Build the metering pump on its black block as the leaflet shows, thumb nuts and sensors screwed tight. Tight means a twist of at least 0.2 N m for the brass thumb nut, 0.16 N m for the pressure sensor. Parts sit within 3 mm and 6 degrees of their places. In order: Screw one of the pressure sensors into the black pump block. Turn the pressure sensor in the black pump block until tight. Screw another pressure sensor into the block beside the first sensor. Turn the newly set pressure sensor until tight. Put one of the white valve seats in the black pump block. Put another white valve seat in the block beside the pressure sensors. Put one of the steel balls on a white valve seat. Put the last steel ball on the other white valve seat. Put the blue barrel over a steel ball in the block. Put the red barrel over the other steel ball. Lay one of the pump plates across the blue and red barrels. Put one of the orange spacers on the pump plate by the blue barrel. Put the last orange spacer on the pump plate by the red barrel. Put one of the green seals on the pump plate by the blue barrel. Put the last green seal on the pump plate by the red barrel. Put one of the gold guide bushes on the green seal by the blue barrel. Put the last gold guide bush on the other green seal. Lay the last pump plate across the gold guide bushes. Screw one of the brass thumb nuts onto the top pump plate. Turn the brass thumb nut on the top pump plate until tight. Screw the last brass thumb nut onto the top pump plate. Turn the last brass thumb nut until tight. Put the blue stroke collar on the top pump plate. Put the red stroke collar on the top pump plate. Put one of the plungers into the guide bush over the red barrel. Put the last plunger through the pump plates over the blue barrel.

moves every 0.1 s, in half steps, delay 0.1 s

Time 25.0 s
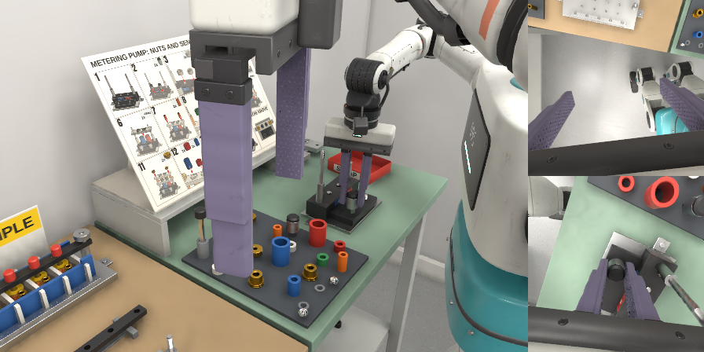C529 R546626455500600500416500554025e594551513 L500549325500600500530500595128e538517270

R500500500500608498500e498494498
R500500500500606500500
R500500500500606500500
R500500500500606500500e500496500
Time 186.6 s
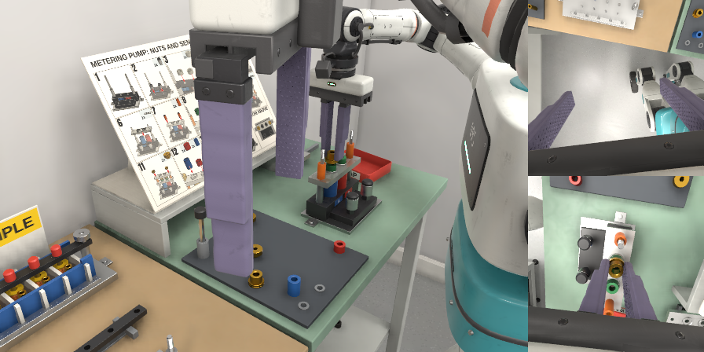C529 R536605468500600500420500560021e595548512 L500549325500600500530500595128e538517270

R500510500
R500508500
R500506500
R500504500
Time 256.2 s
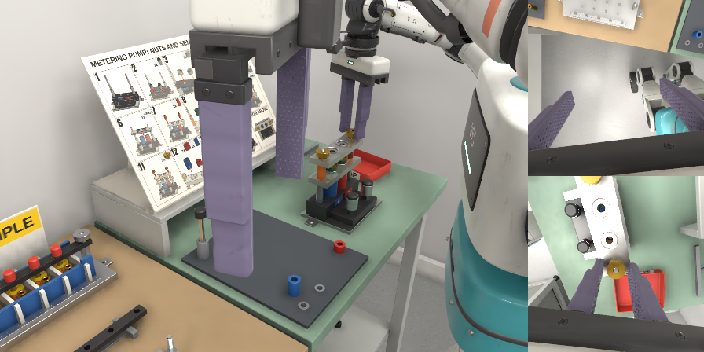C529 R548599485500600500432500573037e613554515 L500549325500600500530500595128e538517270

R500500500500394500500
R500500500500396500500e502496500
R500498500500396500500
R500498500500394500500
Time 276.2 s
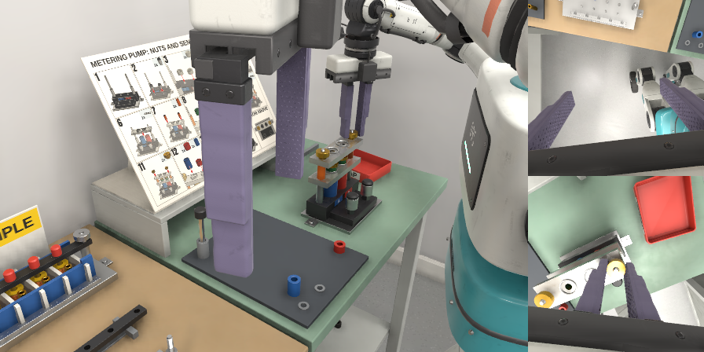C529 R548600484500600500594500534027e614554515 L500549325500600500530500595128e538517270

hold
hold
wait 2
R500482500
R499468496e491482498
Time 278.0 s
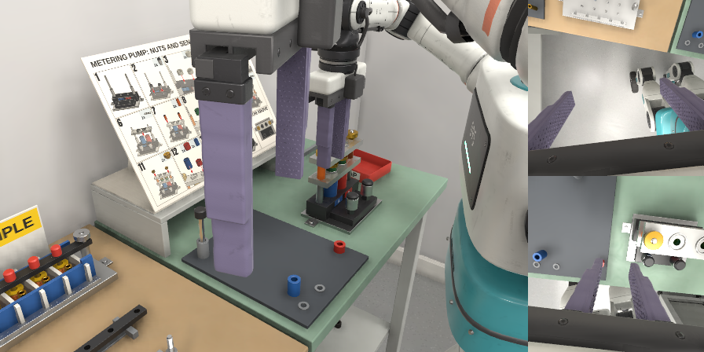C529 R529597438501600501556499583040e567538498 L500549325500600500530500595128e538517270

R465526411498464500500
R465530411498466500500e434500433
R465536411498466502500
R465540413498466502500
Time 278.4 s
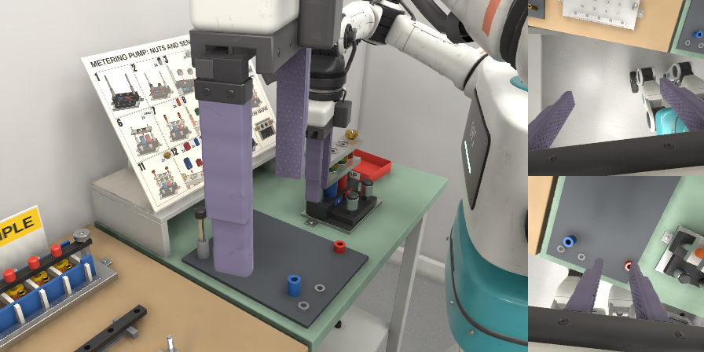C529 R521603418501600500532500595040e551539483 L500549325500600500530500595128e538517270

R469548422498470502500
R473554434498476502500
R481554453498482500500
R486550470500488500500
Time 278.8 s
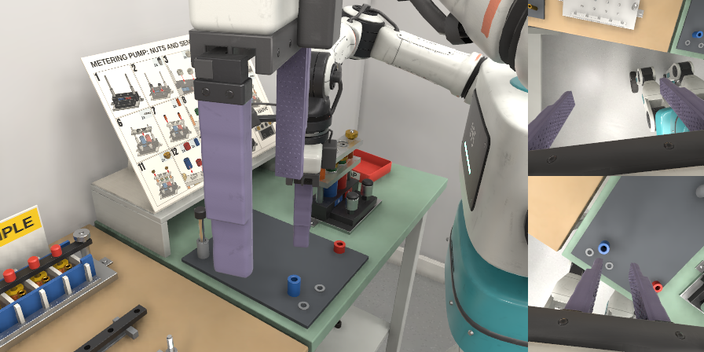C529 R514614401500600500511500599040e541545470 L500549325500600500530500595128e538517270

R491538485500494502500
R497526494
R500514500
hold
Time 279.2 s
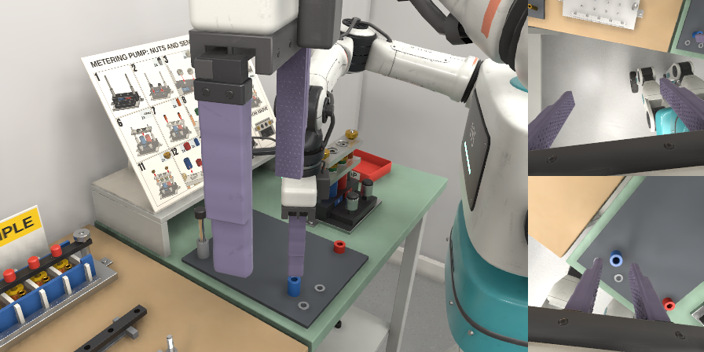C529 R513621398500600501506499600040e539548468 L500549325500600500530500595128e538517270

hold
hold
R498514500498498500500
R498528500
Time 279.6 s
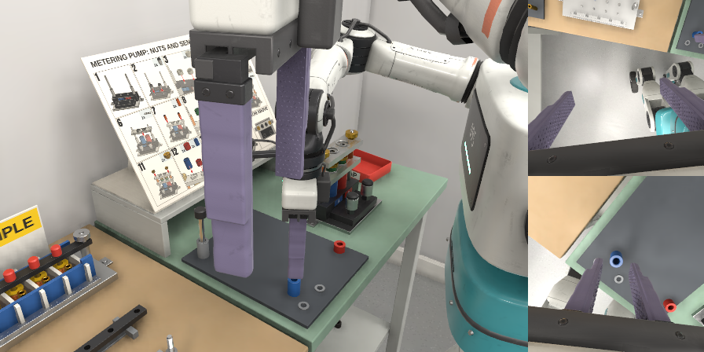C529 R513623398500600500506500600040e540549468 L500549325500600500530500595128e538517270

R500534502500500500500
R500534500
R500528500
R500522500
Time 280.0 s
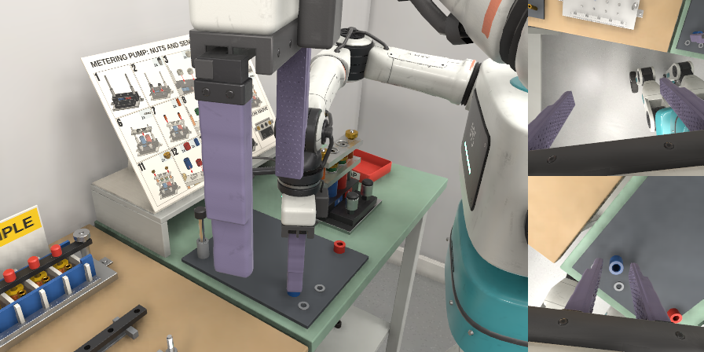C529 R513630398500600500506500600040e539552468 L500549325500600500530500595128e538517270

R500516500
R500512500
hold
hold
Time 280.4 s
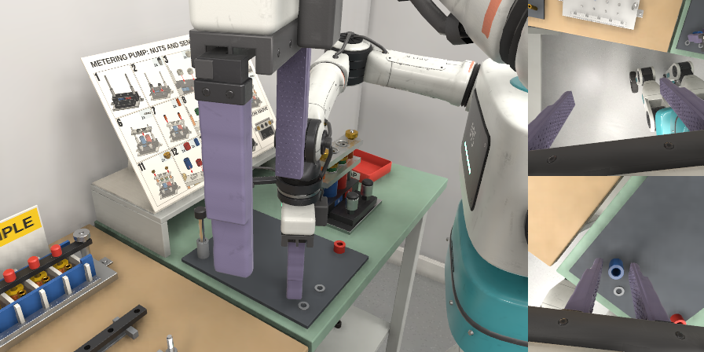C529 R513633398500600500506500600040e539554468 L500549325500600500530500595128e538517270

R500500500500500500460
hold
hold
hold
hold
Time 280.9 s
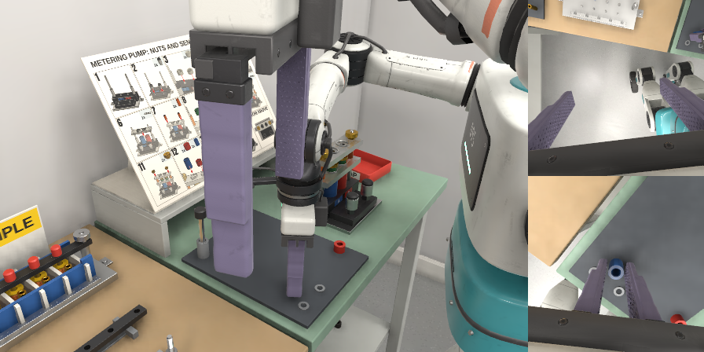C529 R513633398500600500506500600020e539554468 L500549325500600500530500595128e538517270

hold
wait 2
R500484502
R501466506500498500500
R505450515500494500500
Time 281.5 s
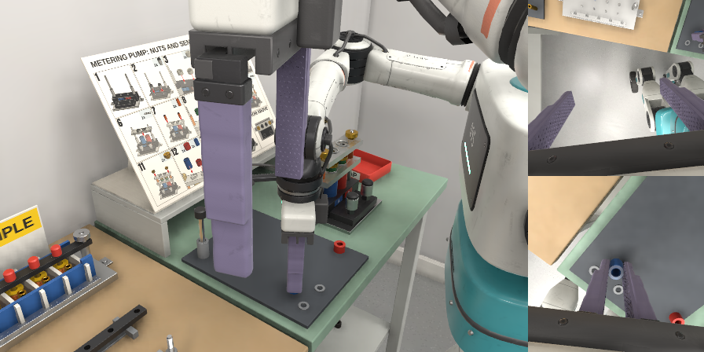C529 R513629399500600500505500600020e539552469 L500549325500600500530500595128e538517270

R508440529500488500500
R513432544500482500500
R519428559502476500500
R521432569502472498500
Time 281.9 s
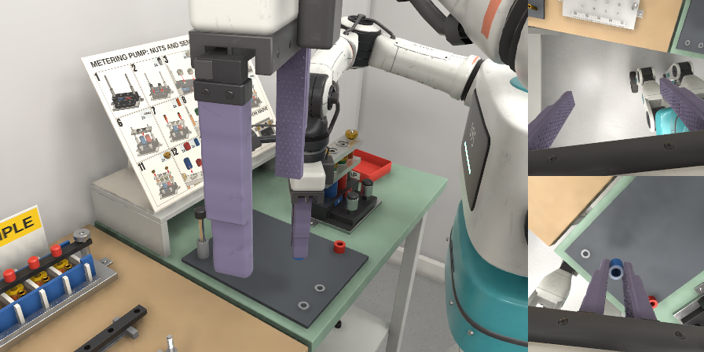C529 R516614408499600500492500600020e546545478 L500549325500600500530500595128e538517270

R522438573500470498500
R525444577500468498500
R525448581502466500500
R524452583502466500500
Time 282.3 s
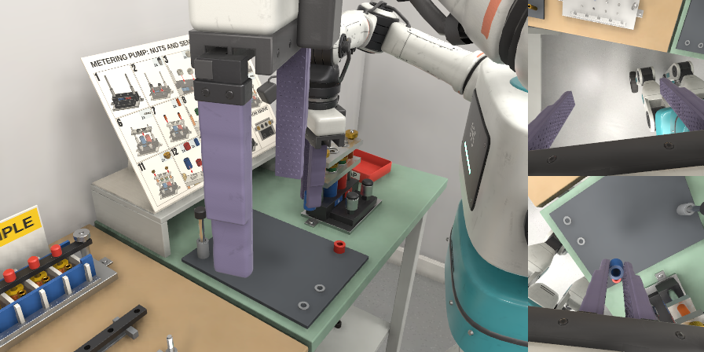C529 R521603423499600499471501596020e554543488 L500549325500600500530500595128e538517270

R524458583502466498500
R526462583502466498500e562498547
R526466583502466500500e563500543
R526472583502466500500e560510539
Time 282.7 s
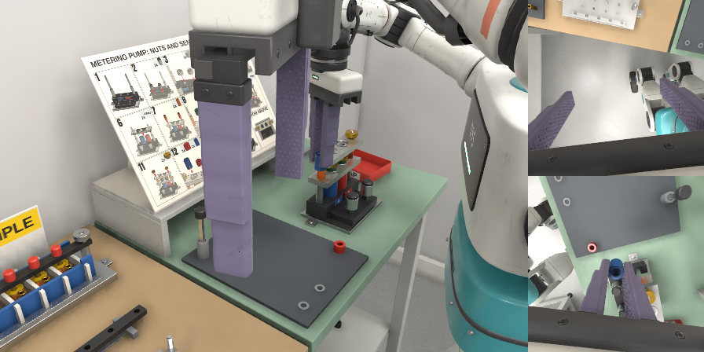C529 R528592444499600499444500583020e572542503 L500549325500600500530500595128e538517270

R524478581502468498500e560512536
R523486577502470498500
R522496571502470500500
R517508560502476500500
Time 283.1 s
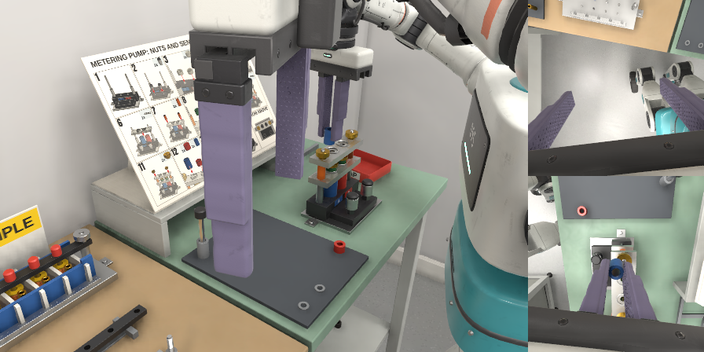C529 R533589461500600500426500567020e586546510 L500549325500600500530500595128e538517270

R513518544500482500500
R507522527500488500500
R504520511
R501514504502498500500
